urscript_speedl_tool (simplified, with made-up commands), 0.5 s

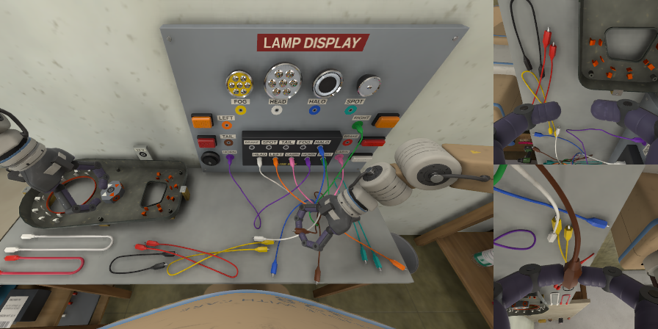R 137 500 171, -58 80 -15, 11 -11 -99, 8, tips 0 -16 130, 0 8 129. L -349 399 231, 30 95 4, -12 0 99, 26, tips 0 22 130, 0 -21 130. Base. Head 0 50. Camera 1469, 0 77 64, 100 0 0

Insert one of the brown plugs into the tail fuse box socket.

right: speedl(in_tool([-0.046, -0.155, -0.047, 0.80, -0.07, 1.03]), a=5)
right: rq_move(254)
right: set_thumb([0.000, 0.001, 0.000])
right: set_index([0.000, 0.000, -0.001])
left: speedl(in_tool([0.000, 0.000, 0.000, 0.00, 0.00, 0.00]), a=5)
left: rq_move(203)
left: set_thumb([0.000, 0.000, 0.000])
left: set_index([0.000, 0.000, 0.000])
set_base([0.000, 0.000, 0.000])
set_head([0.00, 0.00])
